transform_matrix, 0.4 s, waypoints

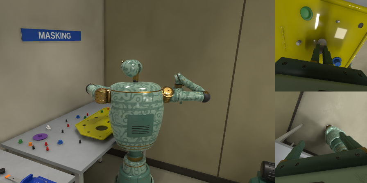R 284 -429 242, -1 -1 -100, -98 -18 1, 110. L 491 71 71, -1 -1 -100, -58 -81 2, 11. Base. Camera -1403 291 794, 95 -20 -26, -20 -98 3
right matrix: 0.178 -0.984 -0.013 0.284 -0.984 -0.178 -0.005 -0.429 0.003 0.013 -1.000 0.242; gripper: 0.110
left matrix: 0.812 -0.583 -0.014 0.491 -0.583 -0.812 -0.010 0.071 -0.005 0.016 -1.000 0.071; gripper: 0.011
base: 0.000 0.000 0.000

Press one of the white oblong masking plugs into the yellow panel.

right matrix: 0.180 -0.984 -0.013 0.284 -0.984 -0.180 -0.004 -0.428 0.001 0.013 -1.000 0.242
left matrix: 0.812 -0.583 -0.011 0.491 -0.583 -0.812 -0.011 0.072 -0.003 0.015 -1.000 0.057; gripper: 0.000
